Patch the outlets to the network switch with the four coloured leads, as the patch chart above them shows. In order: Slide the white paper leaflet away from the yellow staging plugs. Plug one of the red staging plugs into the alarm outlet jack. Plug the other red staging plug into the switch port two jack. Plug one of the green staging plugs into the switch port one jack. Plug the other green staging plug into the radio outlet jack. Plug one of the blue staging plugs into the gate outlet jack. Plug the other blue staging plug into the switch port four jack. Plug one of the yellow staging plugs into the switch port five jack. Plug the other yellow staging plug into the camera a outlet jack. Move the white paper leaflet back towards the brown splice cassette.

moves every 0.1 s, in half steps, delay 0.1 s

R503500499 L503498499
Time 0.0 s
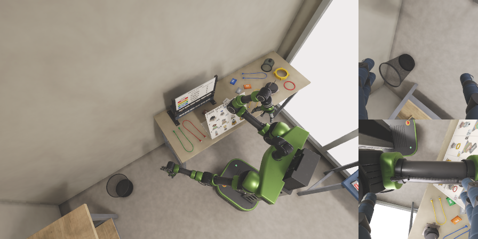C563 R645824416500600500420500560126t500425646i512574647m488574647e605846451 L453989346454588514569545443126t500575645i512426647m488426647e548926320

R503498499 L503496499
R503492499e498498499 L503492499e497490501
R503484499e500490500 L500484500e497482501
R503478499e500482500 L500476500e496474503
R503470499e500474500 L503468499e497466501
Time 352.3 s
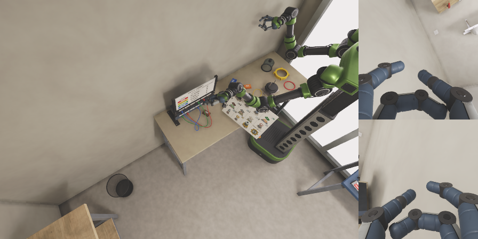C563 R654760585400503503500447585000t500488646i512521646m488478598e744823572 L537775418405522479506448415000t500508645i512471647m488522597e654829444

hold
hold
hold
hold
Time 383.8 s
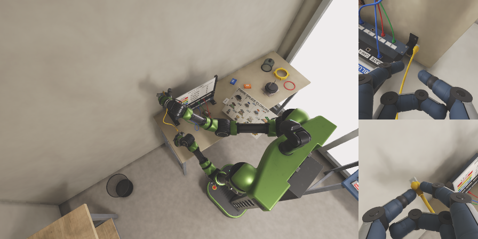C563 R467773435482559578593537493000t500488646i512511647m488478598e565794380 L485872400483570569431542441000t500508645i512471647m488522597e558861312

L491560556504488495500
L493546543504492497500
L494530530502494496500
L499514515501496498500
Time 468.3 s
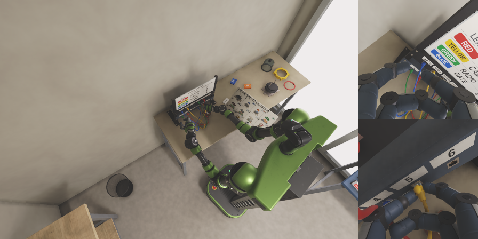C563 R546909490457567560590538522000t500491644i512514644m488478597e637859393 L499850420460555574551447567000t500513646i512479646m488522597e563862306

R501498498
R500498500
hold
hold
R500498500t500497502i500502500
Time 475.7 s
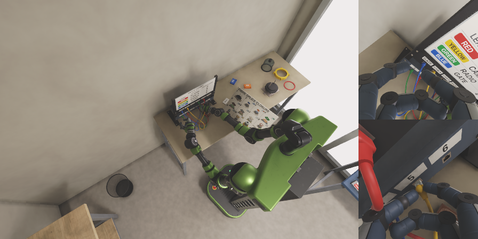C563 R545907489474571566594534501000t500492643i512515644m488478598e635859390 L499849420460555574551447567000t500513646i512479646m488522597e563862306

hold
hold
R501500503499492502500i500497500
R505498503498486504500i500494499
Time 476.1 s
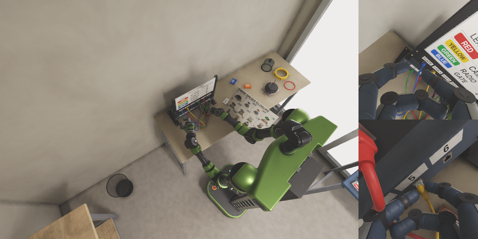C563 R545907489474571566594534502000t500494643i512518646m488478598e634859390 L499850420460555574551447567000t500513646i512479646m488522597e563862306

R507498503497480505500i500492498
R506498505497480505500
R503498504498484504500
hold
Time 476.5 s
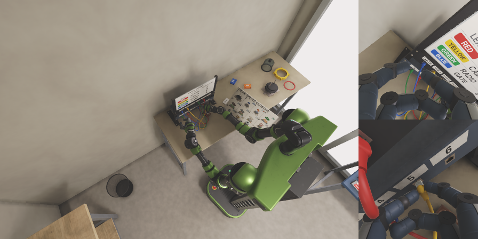C563 R546907489465571561592536512000t500493643i512517646m488478598e636859391 L499849420460555574551447567000t500513646i512479646m488522597e563862306

hold
hold
R498496504
R497494505501500498500
R497494507502500496500
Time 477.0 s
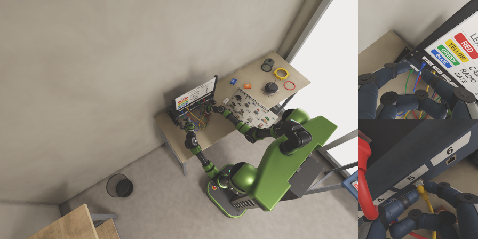C563 R546907489463571560592536514000t500493643i512517646m488478598e636859392 L499850420460555574551447567000t500513646i512479646m488522597e563862306

R496494509
R496494509
R496496509
R497496507
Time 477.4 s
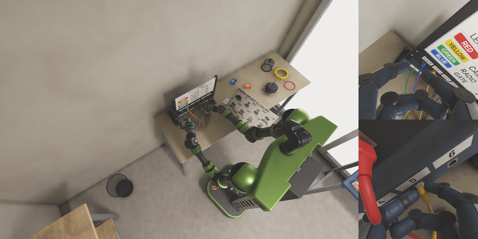C563 R546907490464571560593535514000t500493643i512517646m488478598e635858392 L499849420460555574551447567000t500513646i512479646m488522597e563862306

hold
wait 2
Rt500497500i500503500
Rt500495500i500504500
Rt500494500i500505500
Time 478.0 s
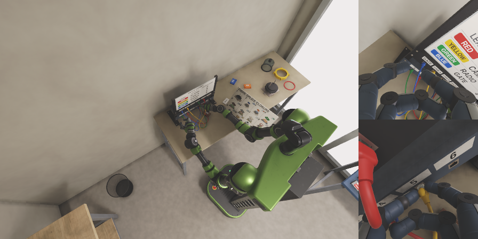C563 R545907491464571561593535514000t500493643i512518646m488478598e635858393 L499849420460555574551447567000t500513646i512479646m488522597e563862306

Rt500494501
Rt500494502i500499500
Rt500495504
Rt500496505i500497500
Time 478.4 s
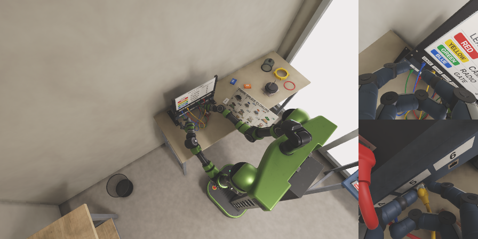C563 R545907491464571560593535514000t500491642i512522646m488478598e635858393 L499849420460555574551447567000t500513646i512479646m488522597e563862306

Rt500497505
hold
Rt500496503
Rt500495502
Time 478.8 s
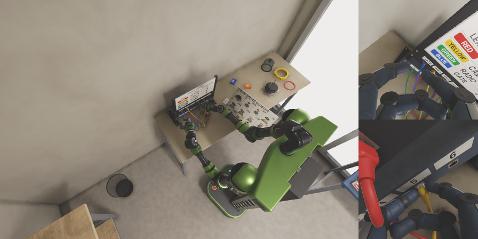C563 R545906490464571560593535514000t500492645i512519646m488478598e635858393 L499849420460555574551446567000t500513646i512479646m488522597e563862306

Rt500494500
Rt500493498
Rt500493497
R499496502t500494497
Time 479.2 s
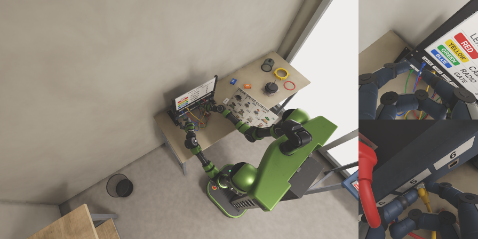C563 R545907491464571560593535514000t500491643i512519646m488478598e635858393 L499850420460555574551447567000t500513646i512479646m488522597e563862306

R501494498t500495500
R502494496t500498503
R503496495t500502506
Rt500507506
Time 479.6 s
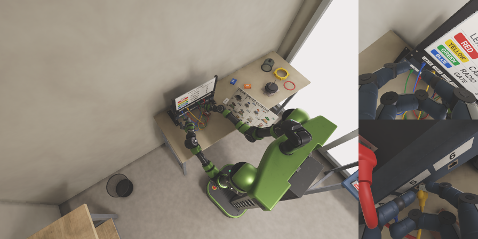C563 R545907491464571561593535514000t500488642i512519646m488478598e635858393 L499849420460555574551447567000t500513646i512479646m488522597e563862306

Rt500509505
Rt500508502
R502500501t500506498i500498499
Rt500502493i500495499
